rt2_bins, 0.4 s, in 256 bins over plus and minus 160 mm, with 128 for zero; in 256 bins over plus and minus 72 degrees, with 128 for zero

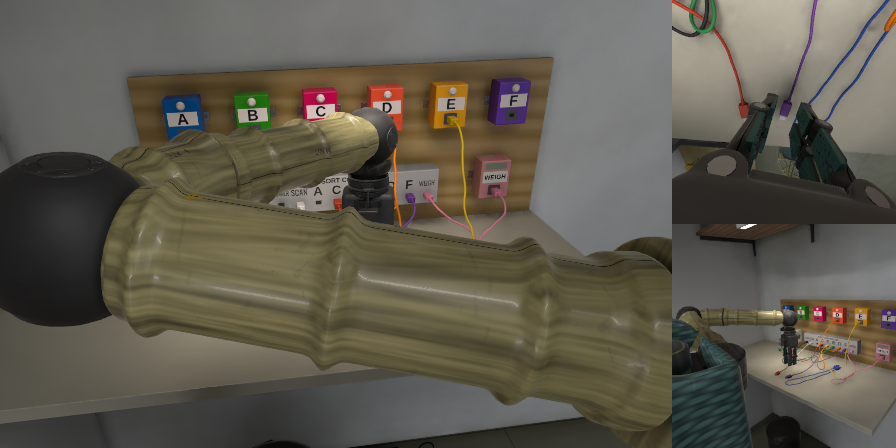R 382 -656 91, 0 7 -100, -100 2 0, 28. Base. Camera 386 39 527, 6 -89 -44, -100 -6 -3

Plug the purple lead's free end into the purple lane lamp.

0 124 126 86 128 128 124 192 128 128 128
